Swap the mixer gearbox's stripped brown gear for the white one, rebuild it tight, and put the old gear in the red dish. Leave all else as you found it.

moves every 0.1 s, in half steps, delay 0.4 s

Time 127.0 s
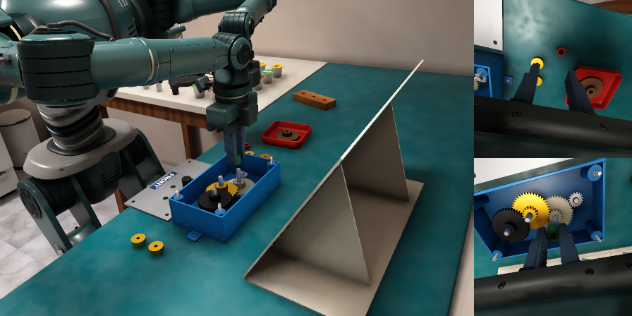C530 R495598426500600500555500583017e444531372 L499599481500600499555501584038e517534552

L500500500
hold
R500502500
R500504500
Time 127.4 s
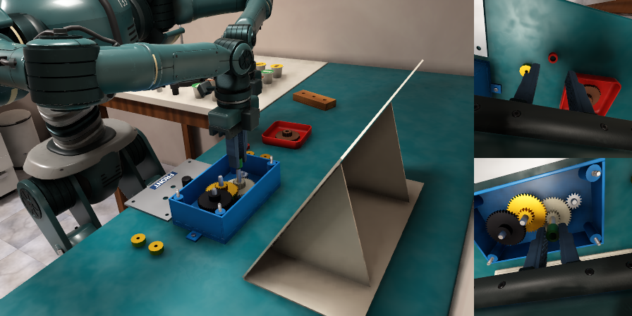C530 R495600427500600500555500583017e445532373 L500605484500600500555500584038e515537556

R499508498
R499510498
R500510500
R500510500
R500510500
R500510500
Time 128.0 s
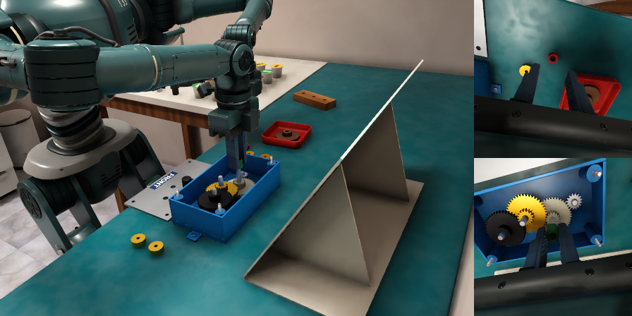C530 R495601426500600500555500583017e445533373 L500605484500600500555500584038e515537556

R500510500
R500510500
R500510500
R500510500
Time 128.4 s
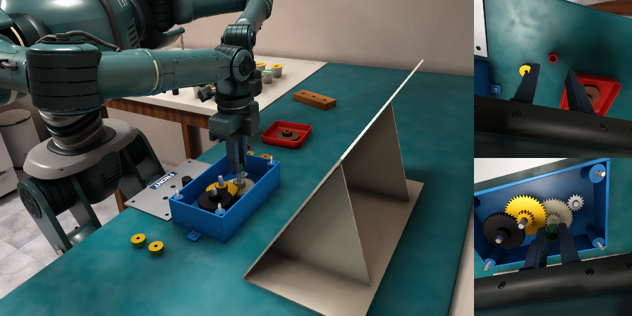C530 R495603426500600500555500583017e445534373 L500605484500600500555500584038e515537556

R500510500
R500510500
R502510499
R502508499
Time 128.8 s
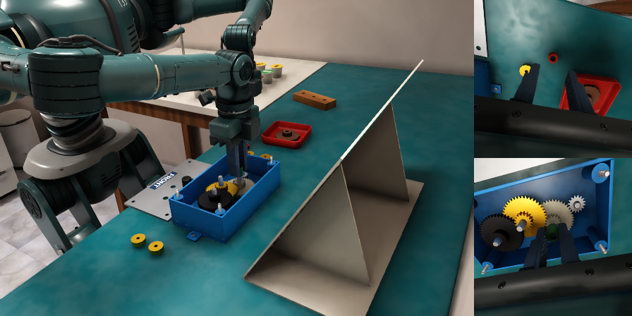C530 R495605426500600500555500583017e445535373 L500605484500600500555500584038e515537556

R500508500
R500510500
R500510500
R500506500
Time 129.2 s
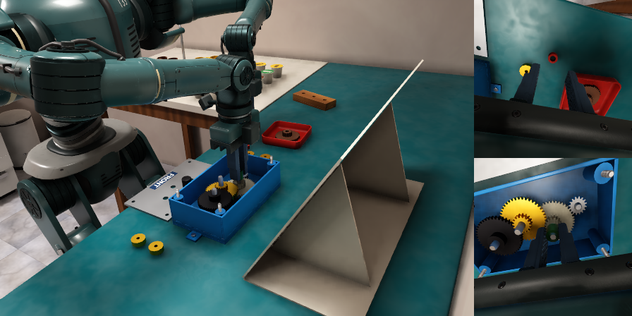C530 R495607426500600500555500583017e445537373 L500605484500600500555500584038e515537556

hold
hold
R500504500500500500514 L500522500
R500500500 L500546500e505510488
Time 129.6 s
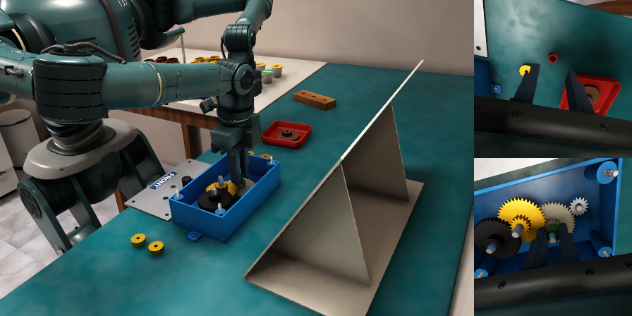C530 R495609426500600500555500583017e445537373 L500605484500600500555500584038e515537556

R501482502 L502560499
R500460500 L502558499
R495444497 L498546501
R490440493500500500515 L498532501
R466454476e473466472 L500516500
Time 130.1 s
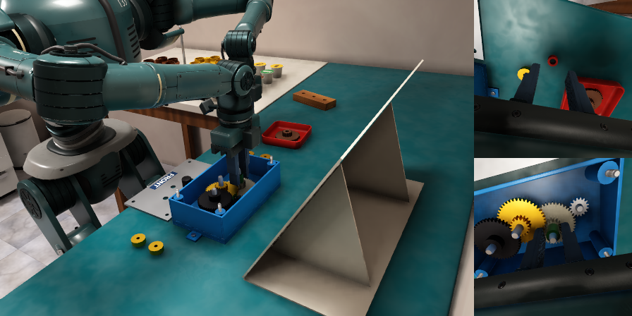C530 R495609426500600500555500584031e445537373 L500611484500600500555500584038e516539554

R443474460501500502500 L500506500500500500476
R427488448
R419496444
R417500443
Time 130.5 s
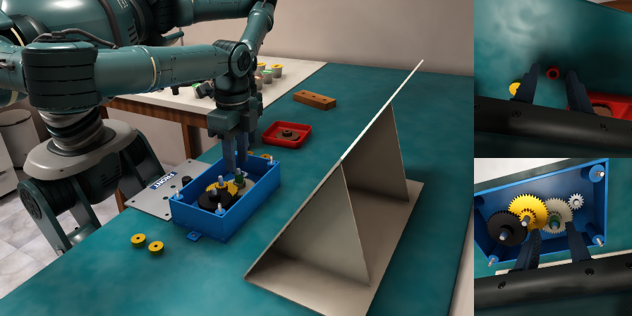C530 R494599426500600500555500583040e444532371 L500620484500600500555500584038e516542553

R416500441
R416500441
R417500443e407496460
R419502444e400496464
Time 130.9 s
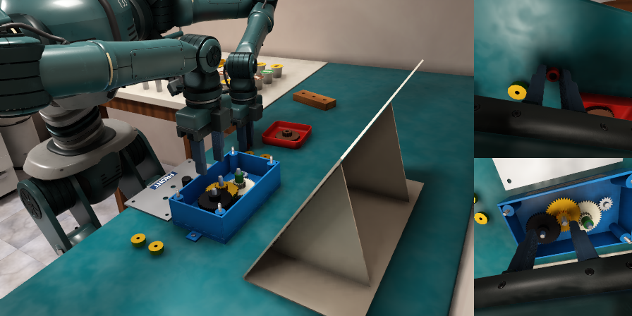C530 R480595416500600500555500583046e431529360 L500621484500600500555500584018e516542553

R424504447
R438522457
R458538470
R477544486
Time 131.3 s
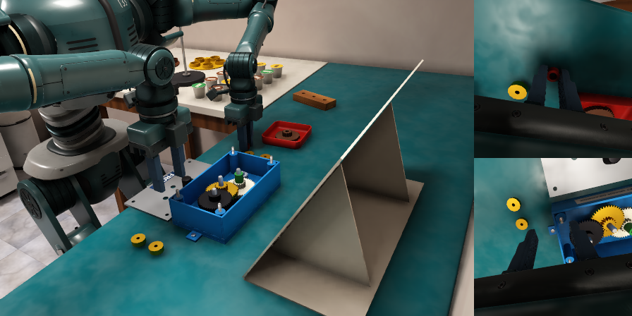C530 R462595403500600500555500583046e411528349 L500621484500600500555500584017e516542553

R492536494
R498520499
R500506500
hold
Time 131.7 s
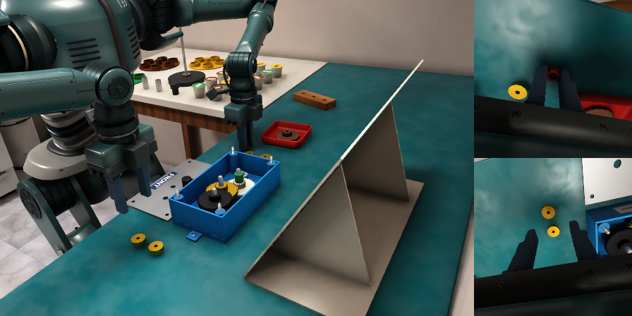C530 R448599394500600500555500583046e394531345 L500621484500600500555500584017e516542553

hold
R500500500 L500482500
L500458500
L499432498
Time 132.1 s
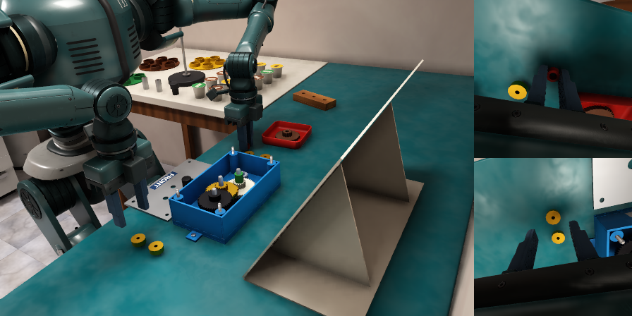C530 R447604393500600500555500583046e393534344 L500621484500600500555500584017e516542553

L498414492
L494412473
L490424451
L485454425e537472410
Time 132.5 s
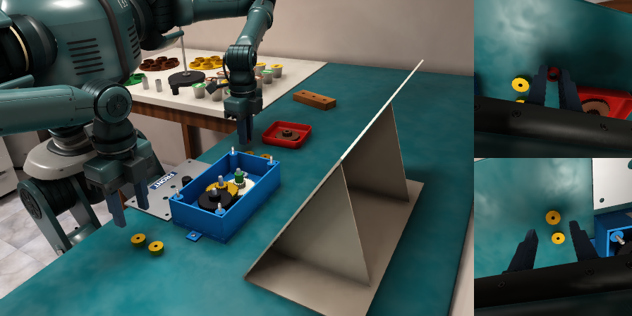C530 R447604393499600500555500583046e393534344 L500615483500600500555500584017e516541554

L479480406e538480387
L477496396e531490377
L477500396e520496382
L478500394
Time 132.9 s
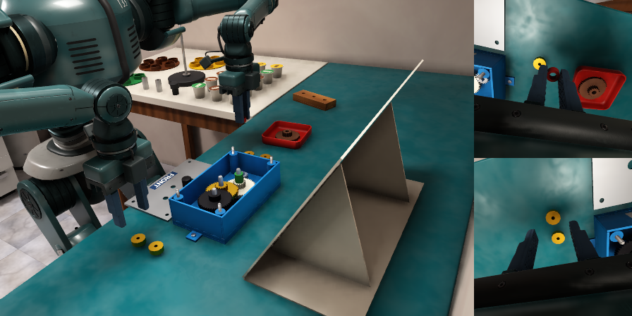C530 R447604393499600500555500583046e393534344 L498597476500600500555500584017e518535550

L478500394
L477500396
L477502398
L479508404
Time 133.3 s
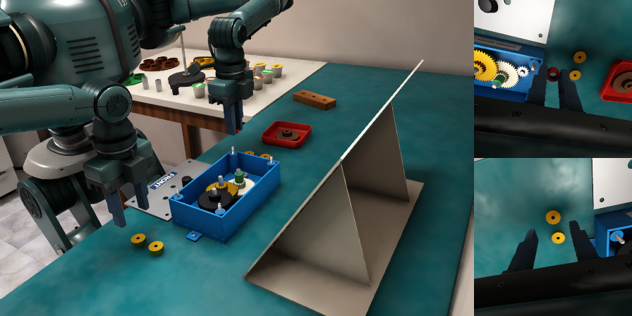C530 R447604393500600500555500583046e393533344 L493596454500600501555500584017e525532524

L484514415
L490522443
L496528472
L500520492
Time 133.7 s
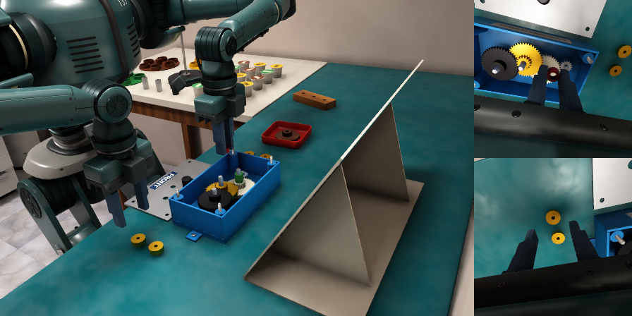C530 R447604393499600500555500583046e393533344 L488596432500600501555500584017e523532500

hold
hold
L500500500
hold
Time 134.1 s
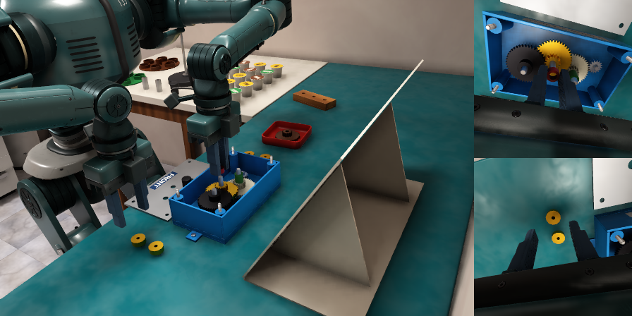C530 R447604393499600500555500583046e393533344 L486601421500600500555500584017e519535488

L500504500
L498508501
L498510501
L500510500
L500510500
L500510500
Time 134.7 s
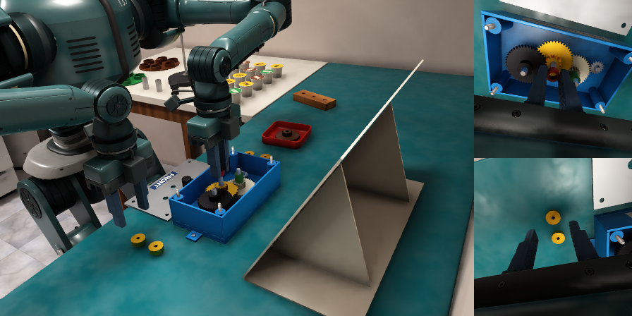C530 R447604393500600500555500583046e393533344 L486602421500600500555500584017e519536487

L500508500
L502508499
L500510500
L500510500
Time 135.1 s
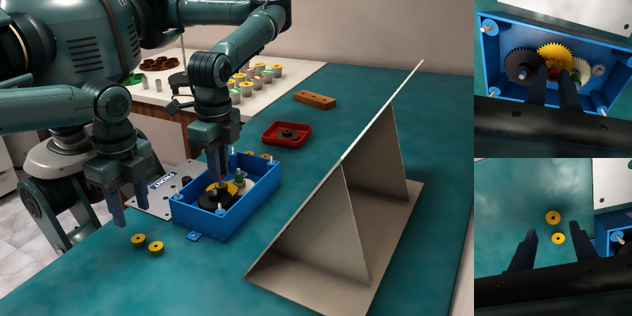C530 R447604393499600500555500583046e393533344 L486604421500600500555500584017e519538487

L500510500
L500510500
L500510500
L500508500
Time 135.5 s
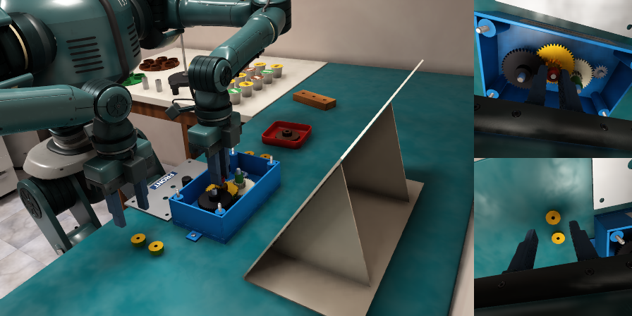C530 R447604393499600500555500583046e393533344 L486606421500600500555500584017e519538487

hold
hold
L500502500499500498514
hold
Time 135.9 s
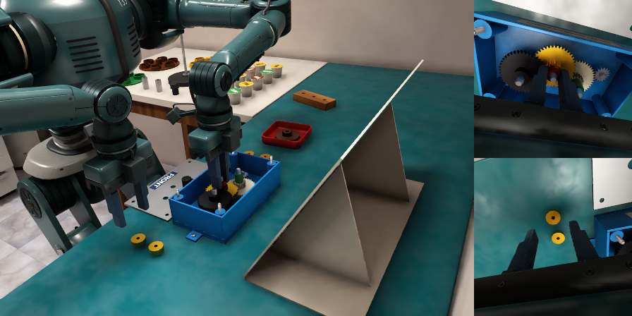C530 R447604393499600500555500583046e393533344 L486608421500600500555500584017e519540487

hold
hold
hold
hold
L500496500
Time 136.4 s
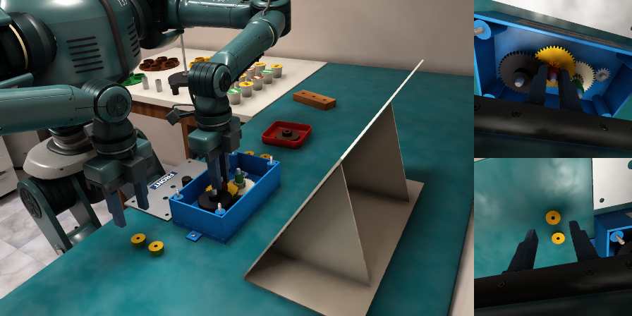C530 R447604393500600500555500583046e393533344 L486608421501600500555500584017e519540487

L500474500
L499452502
L489444512
L474448524500500500511e503464510
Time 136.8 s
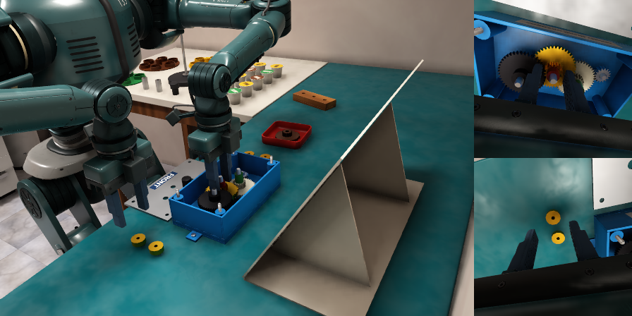C530 R447604393499600500555500583046e393533344 L486609421501600500555500584031e519540487

L448466544
L426488563
L424506568
L434518559
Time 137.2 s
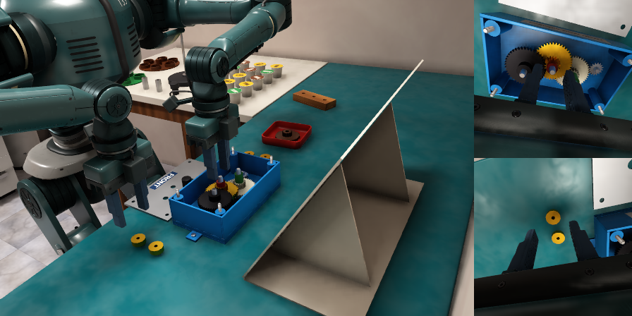C530 R447604393499600500555500583046e393533344 L485600422501600500555500584031e519535488

L457532537
L478536517
L493524506
hold
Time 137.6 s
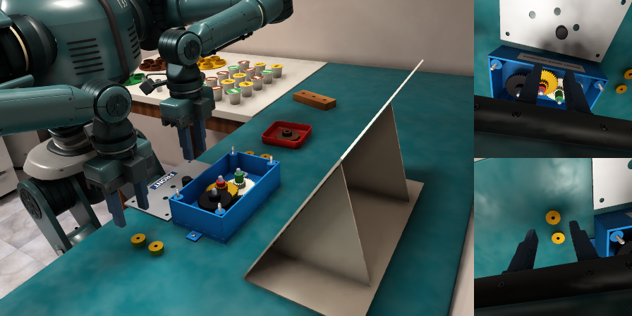C530 R447604393500600500555500583046e393534344 L471596434501600499555500584031e520532490

hold
hold
hold
hold
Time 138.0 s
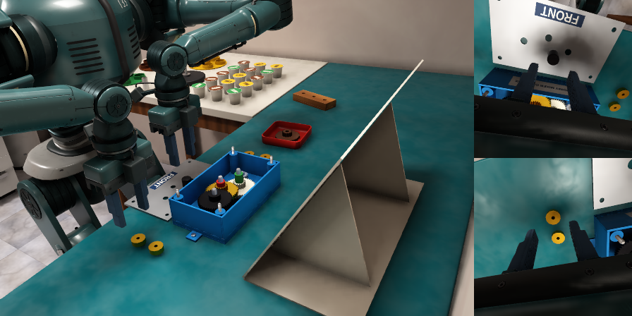C530 R447604393499600500555500583046e393534344 L465602439501600500555500584042e520535489

L501500498
hold
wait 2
L498516501
L498532501
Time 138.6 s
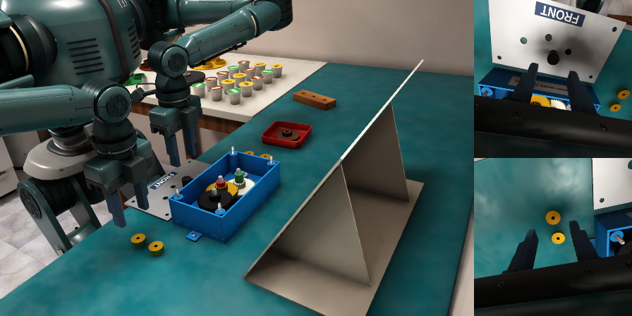C530 R447604393499600500555500583046e393534344 L466603439501600500555500584042e520535489

L498544501
L500548500501502502500
L500546500
L500542500500500500500
L498532501
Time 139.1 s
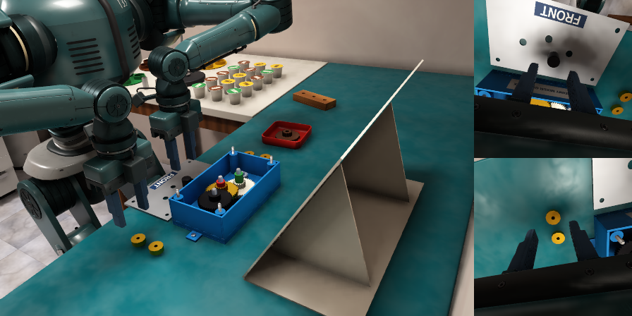C530 R447604393499600500555500583046e393534344 L465607439501600500555500584042e519539488

L500520500
L502510499
hold
hold
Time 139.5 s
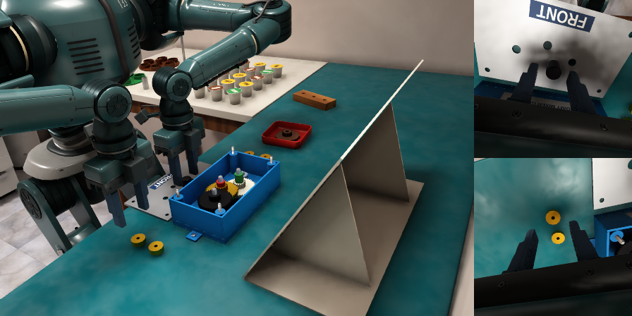C530 R447604393499600500555500583046e393534344 L465616439500600500555500583042e519543488

L498498501500500500471
hold
L500500500
hold
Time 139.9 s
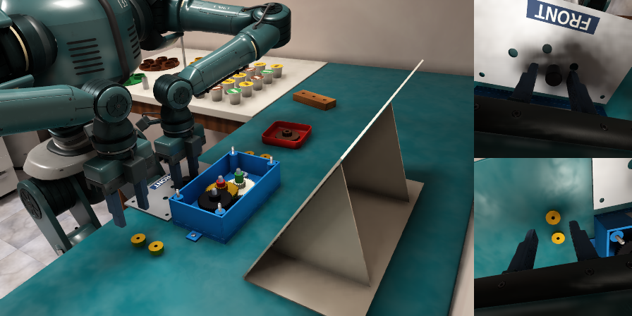C530 R447604393499600500555500583046e393534344 L465619439500600500555500583042e519545488

hold
hold
hold
hold
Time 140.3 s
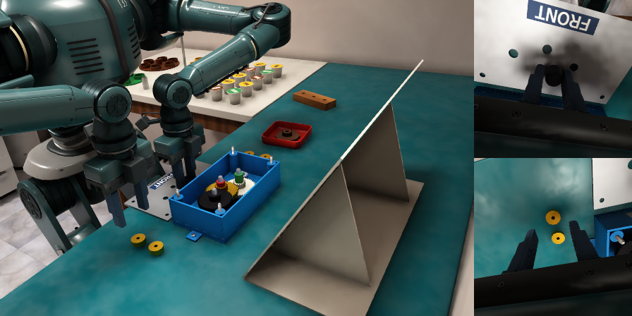C530 R447604393499600500555500583046e393534344 L465618439500600500555500583022e519545488

L500480500
L500456500
L499424498
L500400500
L503400497
L510418493e500446508
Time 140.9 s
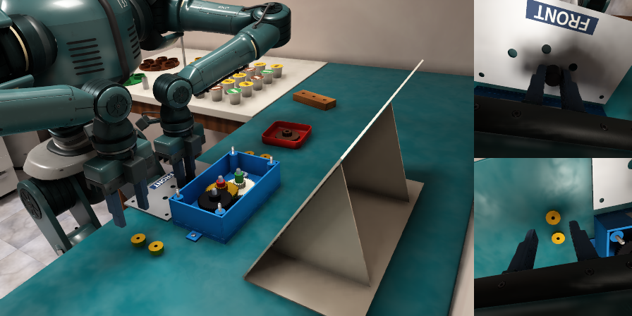C530 R447604393499600500555500583046e393534344 L465616439500600500555500583021e519542488

L534450480
L555478466
L575494451
L587498442500498500500
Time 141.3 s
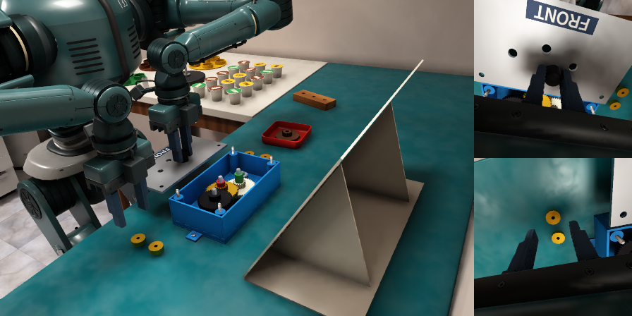C530 R447604393500600500555500583046e393534344 L466599438500600500555500583021e520534489

L590502443
L581508450
L557520465
L529528479
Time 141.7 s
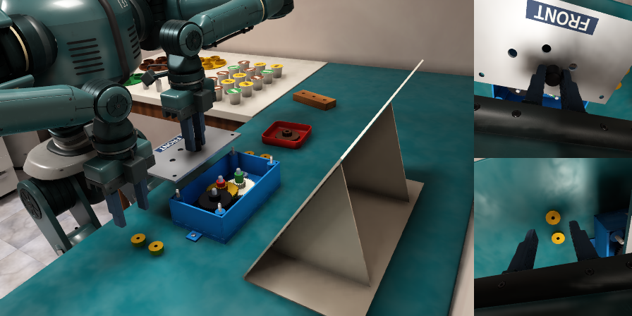C530 R447604393499600500555500583046e393534344 L476592432500600500555500583021e520530492

L510520493
hold
hold
hold
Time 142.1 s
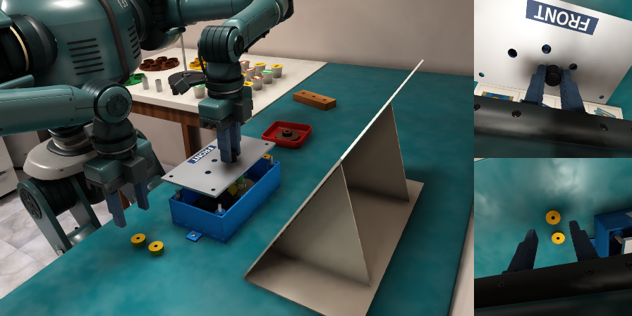C530 R447604393499600500555500583046e393534344 L493594421500600500555500584021e520532490

hold
hold
hold
L498498501
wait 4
L498502501501500502500
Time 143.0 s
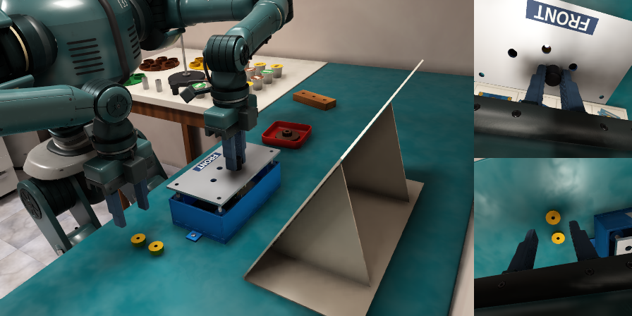C530 R447604393499600500555500583046e393534344 L494597420500600500555500584021e520534490

L498506501
L500508500
L500508500
L500508500
L500508500
L500506500
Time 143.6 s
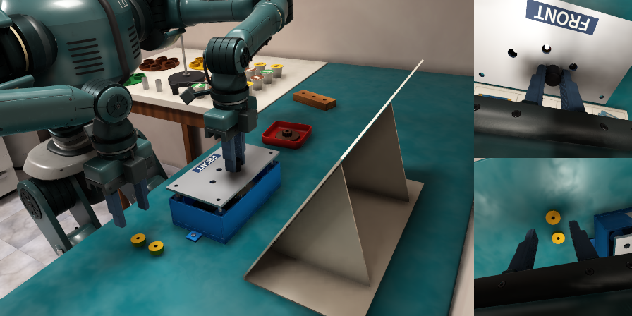C530 R447604393499600500555500583046e393534344 L494598420500600500555500584021e520534490

L500506500
L500506500
L498508501
L498508501
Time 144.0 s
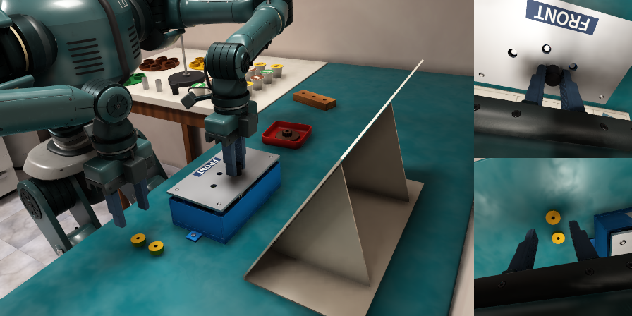C530 R447604393499600500555500583046e393534344 L494601420500600500555500584021e520536490

L500504500
L500500500
hold
hold
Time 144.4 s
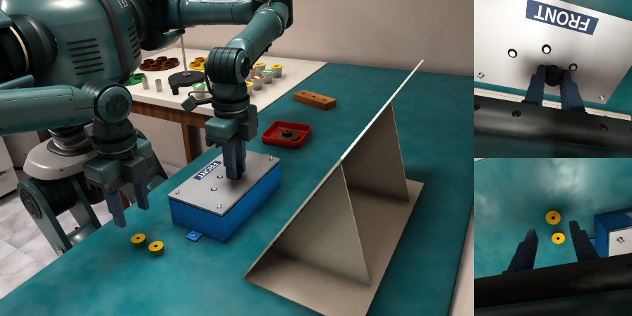C530 R447604393499600500555500583046e393534344 L494603420500600500555500584021e520537490

L500502500500500500515
hold
hold
L500500500
L501490502
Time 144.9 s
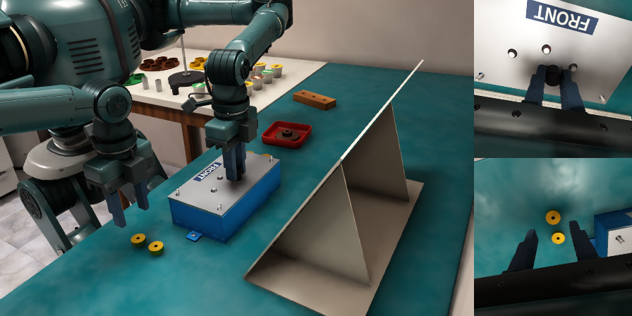C530 R447604393499600500555500583046e393534344 L494603420500600500555500584021e520537490

L501472504
L507462519500500500510
L517466545
L526478569
